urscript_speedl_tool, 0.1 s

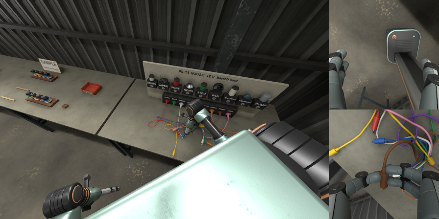R 173 676 325, 9 99 -8, 67 0 74, 6, tips 0 -12 129, 12 10 130, -12 11 130. L -302 667 -19, 1 100 0, 93 -1 36, 126, tips 0 75 145, 12 -74 147, -12 -74 147. Base. Head -26 53. Camera 799, 0 80 60, 100 0 0

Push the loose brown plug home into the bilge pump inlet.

speedl(in_tool([-0.014, 0.121, -0.037, -0.27, -0.06, -1.54]), a=5) # right
rq_move(255) # right
set_thumb([0.000, 0.000, 0.000]) # right
set_index([0.000, 0.000, 0.000]) # right
set_middle([0.000, 0.000, 0.000]) # right
speedl(in_tool([0.000, 0.000, 0.000, 0.00, 0.00, 0.00]), a=5) # left
rq_move(0) # left
set_thumb([0.000, 0.000, 0.000]) # left
set_index([0.000, 0.000, 0.000]) # left
set_middle([0.000, 0.000, 0.000]) # left
set_base([0.000, 0.000, 0.00])
set_head([0.00, 0.00])
